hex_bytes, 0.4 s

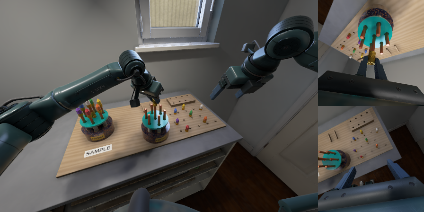R 248 209 350, -5 90 44, 99 0 11, 90. L -18 268 411, 28 85 44, -84 0 54, 20. Base. Head -8 36. Camera 494, 0 59 81, 100 0 0

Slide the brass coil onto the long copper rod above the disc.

8008008008008008002DE8167FE82F800800800DF9800800800800800
